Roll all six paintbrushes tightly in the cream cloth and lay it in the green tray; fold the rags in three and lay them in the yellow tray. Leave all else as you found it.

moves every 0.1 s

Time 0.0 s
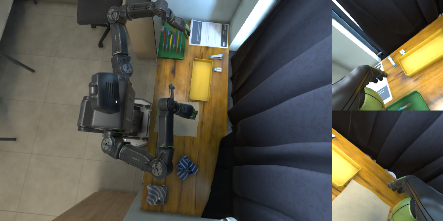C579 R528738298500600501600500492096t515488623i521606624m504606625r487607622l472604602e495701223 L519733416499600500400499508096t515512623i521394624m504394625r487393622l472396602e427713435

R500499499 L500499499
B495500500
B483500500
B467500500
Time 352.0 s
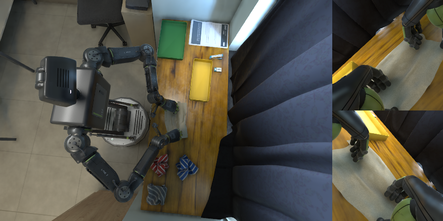C579 R512785267500600504592498539046t515516624i521577625m504577625r487578622l472579609e448716195 L506786306501600497403501524045t515483624i521423625m504423625r487422621l472421610e467737390

R499501501 L499500501
hold
hold
L499499500
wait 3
R500500500 L498500501
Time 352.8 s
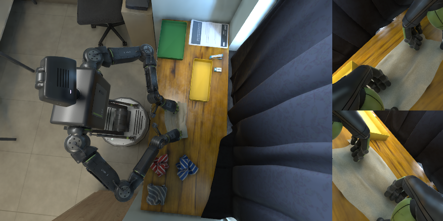C579 R512786267500600504592498539046t515516624i521577625m504577625r487578622l472579609e448716195 L506786306501600497403501524045t515483624i521423625m504423625r487422621l472421610e467737390

R500501500
R499502501 L497501501499500500500
R498502501 L496502501
R499503500 L496504501
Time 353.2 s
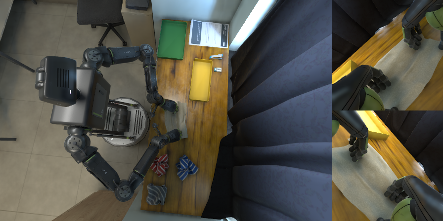C579 R512787267500600504592498539046t515516624i521577625m504577625r487578622l472579609e448717195 L505788306500600496403501524045t515483624i521423625m504423625r487422621l472421610e466737391

R499503500 L498504501500500499500
R499503500 L499503501
L499501500
R499500501 L499500500
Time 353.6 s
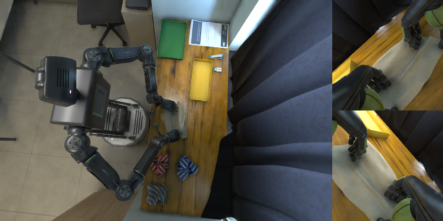C579 R512788267500600504592498539046t515516624i521577625m504577625r487578622l472579609e448718195 L504789306501600496403502524045t515483624i521423625m504423625r487422621l472421610e466738391

hold
Rm501501500
hold
hold
R500501500 L499501501
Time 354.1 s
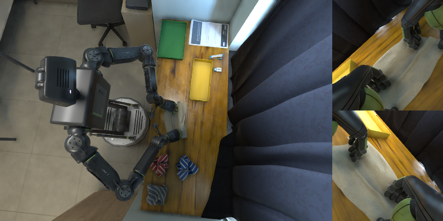C579 R512788267500600504592498539046t515516624i521577625m505577625r487578622l472579609e448718195 L504789306501600496403502524045t515483624i521423625m504423625r487422621l472421610e466739391

R500502500 L499502501
R499503500m499501501 L500503500
L500503500
hold
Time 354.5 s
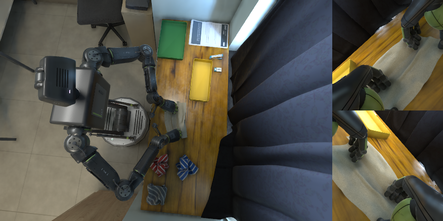C579 R512788267501600504592498539046t515516624i521577625m504578625r487578622l472579609e448718195 L505789306501600496403502524045t514484624i521423625m504423625r487422621l472421610e466739390

Lt501500501
L499503501
Lt501500501
hold
Rt501501500
Lt501500500
hold
R499503500m500499500r500496500l501496500 Lt501499500r500504500l500504500
Rt501506500i500498500m500498500r500494500l501495500 L499504500500500500500t501494500i500503500m500502500r500506500l500506500
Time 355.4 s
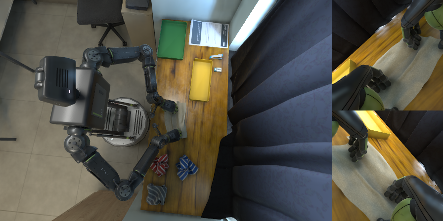C579 R512788267501600504592498539046t515516624i521577625m504577625r487576622l472577609e448718195 L505789306501600496403502524045t515484624i521423625m504423625r487424621l472423610e466739391

R500503500t501510499i500495500m500497499 L500503500t501490498i500505499m500503499
R501503500499500501500t501513498i500494499m500497499l500497500 L501503501500500501500t501487498i500506499m500504499
Rt501512498i500494499m500496499r500498500l500497500 Lt501488498i500505499m500504499r500502500l500502500
R501502500t500508499m500496500r500497500l500497500 L501501500i500504500r500502500l500502500
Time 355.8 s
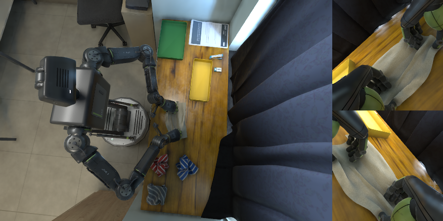C579 R513789267500600503592499539030t516527623i521571624m504573624r487572622l473573609e449718196 L505790306499600496403500524029t515472623i521429624m504427624r487429621l472427610e466739390

R500502500t500505499i500496500r500496500l500497500 L500501500t500495499i500503500m500503500r500503500l500503500
Rt500504500m500497501r500496500l500497500 L500502500i500503500m500503501r500504500l500503500
R499502500i500496500r500497500l500497500 L500502501t500497500i500503500l500503500
R500503501t500503500m500497501r500497500l500497500 L500502501i500503500m500502500r500503500l500503499
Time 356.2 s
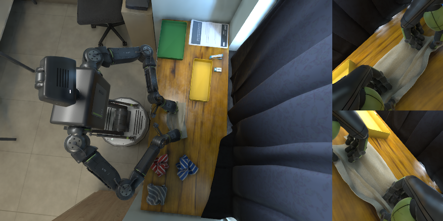C579 R513789267500600503592498539020t516533622i521567624m504569624r487567622l473569609e449718196 L506790306500600496403501524021t515467622i521433624m504431624r487433621l472430610e466739390

Rt500503499i500496499m500497500r500497500l500496500 L500503501t500497500i500503500m500503500r500502500l500503499
R500503500t500504499m500497500r500497500 L500503501t500497500i500503500r500503500l500503500
Ri500497500r500497500l500497500 L500503501t500497500m500503501
R499503500 L500503501t500497500i500503500r500503500l501502500
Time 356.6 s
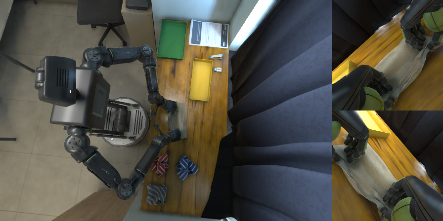C579 R514789268500600503592498539012t516537622i521563624m504565624r487563622l472565609e450718197 L507790306500600495403502524013t516464622i521437624m504434624r487436621l472434609e466739390

R500503500t500502500m500499501l500498500 L500503501m500503500l501502500
R500504500i500498500m500499501r500499500 Lt500497499i500503499r500503500l500503500
Rt500502500m500499501r500498500l500498500 L500503501m500502500l500503500
R499503500t500502500i500499500m500499501l500498500 Lr500502500
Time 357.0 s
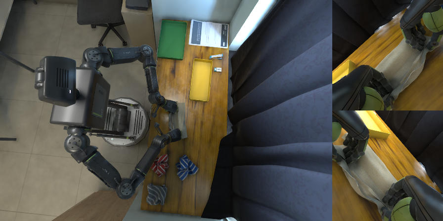C579 R515789268501600504592498539008t516538622i521560624m504562623r487561622l472563609e450718197 L507790306500600496403501524007t516461621i521440623m505437623r487439621l472438609e466739390

Ri500499500r500498500 L500503501t500499500
R499504499t500502500i500499500m500499501r500498500l500498500 L500503501
R500504499i500498500m500499501r500498500 L500503501t500499500m500500501
Rt500502500m500499501r500498500l500498500 L500503501i500501501r500501500l500501500
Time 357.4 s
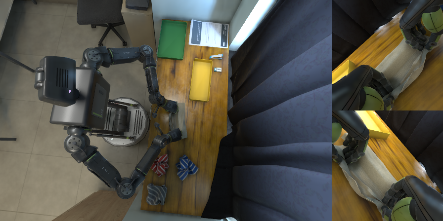C579 R515789268501600504592498539004t516540622i521559624m504560623r487559622l472561609e450718197 L508790306500600496403501525006t516460621i521440623m505438623r487440621l473438609e466739390

R500503499 L501503501t500499500m500500501
Rt500502500i500499500m500499501r500498500l500498500 Lt500499500
R500504499i500498500 L500503501t500498500i499500500m499500501r500501500l500501500
Rt500502499r500498500
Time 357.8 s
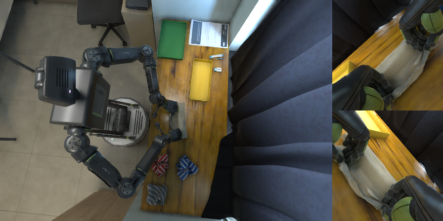C579 R516789268500600504592498539000t516542622i521557624m504557623r487557622l472559609e451718198 L508790306500600495403501525002t516459621i521443623m504440623r487441621l472439609e466738389

Rt500502499m500500501l500499500 Lm500500501r500502500l500501500
R498503499t500503499i500499500m500500501l500499500 Li500500501m500500501l500501500
Rr500499500 Lt500498499l500501500
Li500501500m500500501l500501500
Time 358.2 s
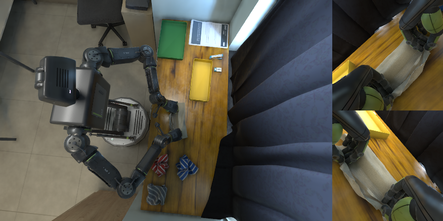C579 R516789268500600504592498539000t516542622i521556624m504557624r487555622l472558609e451718198 L508790306500600495403501525001t516458621i520444624m504441623r487443621l472441609e466738389

Ri499498500m500500501l500499500 Lm500500501r500501500l500502500
Lt500498500
Rr500499500 Lm500500501
Rt500503499i500498499m500499500l500499500
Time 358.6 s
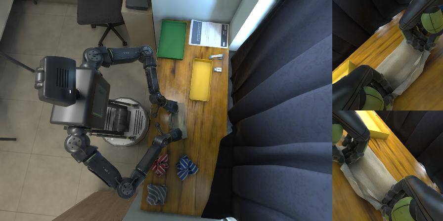C579 R516789268500600504592498539000t516542622i520556624m504556624r487555622l472557609e451718198 L508790306500600495403501525000t516458622i520443623m504442623r487444621l472442609e466738389

Rt501507498i500496499 Lt501494498i500503499m500501500
Rt501513495i500493497m500497499 L499502502t501488495i500506498m500503499r500501500
R498502498 Lm500503500
Rt501513495i500492497m500497499r500499500l501499500 L499501502i500507498
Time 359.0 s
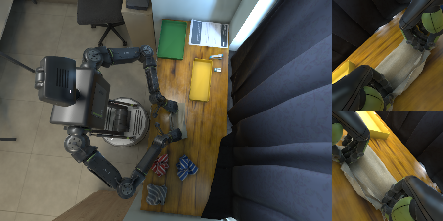C579 R515789268500600504592498539000t516544622i521557624m504555623r487554622l472556609e450718198 L508790306500600496403501525000t516457621i521443624m504443623r487445621l472442609e466738389

R499501499 Lt501488495l500501500
Ri499491497 Lm500503499r500501500
Rt501512495i499490497r500499500l500499500 Li499508498l500501500
L499501501
Rm500497500 Lt501487495r500501500l500501500
Rt501513495 Li500509497
Rm500497499r500499500l500499500 Lm500503500
Rt501514494i499489496 Lt502486494r500501500l500501500
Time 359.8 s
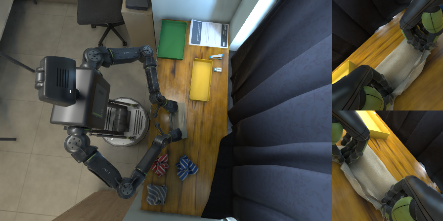C579 R516789268500600504592499539000t516544622i521557625m504554624r487553622l473554609e451718198 L508790306500600496403501525000t516457622i521444624m504444624r487446621l472444609e466738390

Rm500497498r500499500 Lm500504499
Lr500501500
R499501499m500497499 L499501501i499509497
R499499499 L499499501
R500496499500501500500 L500496501l501501500
R501492499 L502491501t502485494i499510497
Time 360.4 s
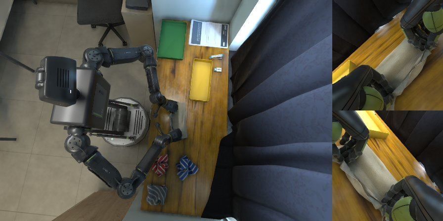C579 R516788268500600504592499539000t516544622i521557625m504553624r487551622l472554609e450718197 L509789306500600496403501524000t516457622i521444625m504445624r488447621l472445609e467738390

R502488500 L503487500r500501500
R502485500 L504484500501500499500m500504499
R504484499 L506484500t502484494l500501500
R506484499 L508483499i499511496r500501500
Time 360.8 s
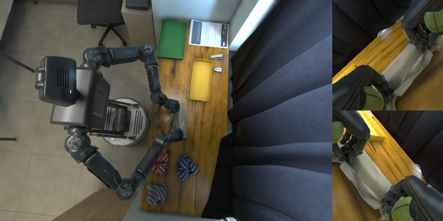C579 R517782267500600504592499538000t516544622i521557625m504553624r487551622l472554609e451715197 L511783306500600497403501524000t515457623i521444625m504445625r488448621l473446609e468735389

R507485499500501499500 L510485500m501504498
R508486500 L511486500t502484493m501505498r500501500l500501500
R509487499 L511486500r500501500
R510487499 L511486500
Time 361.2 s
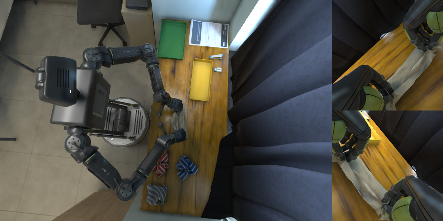C579 R522777267501600504593498538000t516544622i521557625m504553624r487551622l472554609e452712197 L516777306500600497403501524000t515457623i521444625m504445625r487449621l473447609e470732388

R509488500500501499500 L512486500
R510488500 L513488500t502483493
R511489499501501499500 L513489500
R512490499 L514489500500500499500e505491496
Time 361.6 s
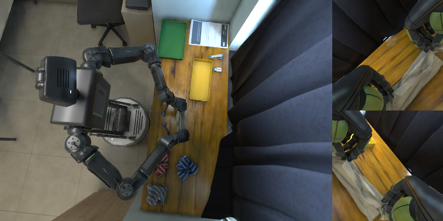C579 R526772267502600505593496536000t516544622i521557625m504553624r487551622l472554609e453710199 L522772305500600497403501524000t515457623i521443625m504445625r488450621l473448609e472729386

R513491499500501499500 L515490500i499512496e505491496
R514491500500502499500 L515492500499500498500l500501500
R514492500 L515492500r500501500
R514493499500501499500 L515492500i500513495m500506498
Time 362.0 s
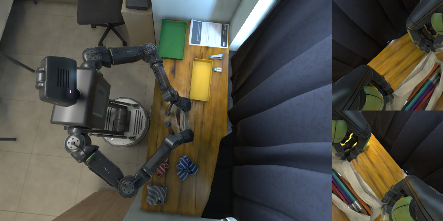C579 R533769266503600505594496535000t516544622i521557625m504553624r487551622l472554609e456709201 L529769305502600496403503524000t515457623i520444626m504445625r487450621l472448609e474727385

R514494499500501499500 L515493500500500498500
R515495500500502499500 L516496500
R515496500500502499500 L516497501t502482492m500506497
R516498500499502499500 L516498500499501499500
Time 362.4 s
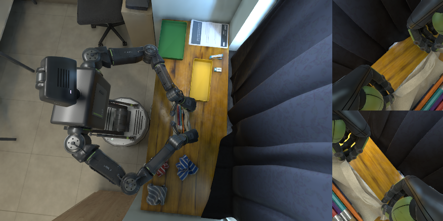C579 R540767266504600505595495532000t516544622i521557625m504553624r487551622l472554609e458709205 L537768305504600496403505525000t516457623i522444626m504446625r488451621l473448609e475725382

R515500500499502498500 L516499500
R513500500 L514500501
R510500499500501499500 L511500501500500499500
R507500499 L507499500500501499500
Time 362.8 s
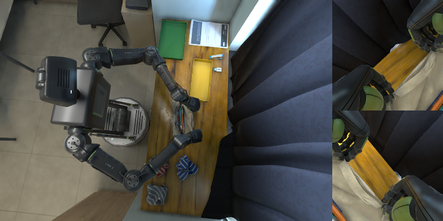C579 R545768266505600504595494531000t516544622i521557625m504553624r487551622l472554609e461709208 L542768305505600496403505525000t516457623i522444626m504446625r488451621l473448609e476725379

R504500500 L505499500
R502499500
hold
hold
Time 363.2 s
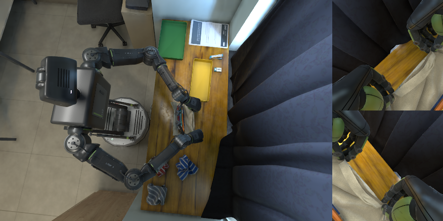C579 R547768266506600504595493530000t516544622i521557625m504553624r487551622l472554609e461709209 L544768305505600496404506526000t516457623i522444626m504446625r488451621l473448609e476725379

hold
hold
hold
R499498499
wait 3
R499499500
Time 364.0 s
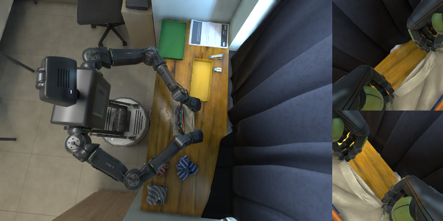C579 R547768265506600504595493530000t516544622i521557625m504553624r487551622l472554609e461709209 L544768305505600496404506526000t516457623i522444626m504446625r488451621l473448609e476725379

R500500500499501499500 L501500501500500499500
R502501500 L503501501
R504503500 L505503500
R507504500500501499500 L507503500499500499500
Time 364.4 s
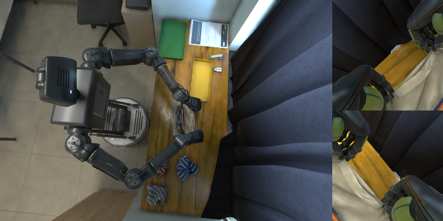C579 R548769265506600503595493530000t516544622i521557625m504553624r487551622l472554609e462710210 L545769305506600496404507526000t516457623i522444626m504446625r488451621l473448609e476725378

R509505500 L510505500
R510506500500501499500 L512506500499500498500
R511507500500501498500 L512506499
R510507500500501498500 L511506500500500498500e502499492
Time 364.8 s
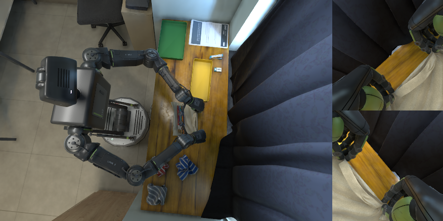C579 R553772265508600503596491528000t516544622i521557625m504553624r487551622l472554609e464712214 L551772304508600494404509526000t516457623i522444626m504446625r488451621l473448609e476726375

R510508499500501498500 L511507500500500498500
R509508500500501498500 L510508500
R508509500500502499500 L509510500499500499500
R507510500 L508510500499500498500
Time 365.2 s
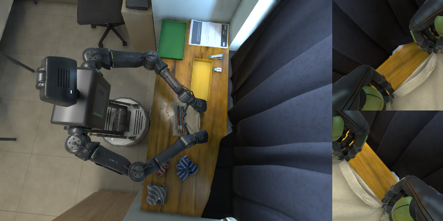C579 R557776265510599503596489527000t516544622i521557625m504553624r487551622l472554609e465715218 L555776304509599494404510526000t516457623i522444626m504446625r488451621l473448609e477727372

R507510500500501499500 L508511500
R506510500499501499500 L507512500500501499500
R506510499499501499500 L507511500500501499500
R506510499500501499500 L507511500500500498500
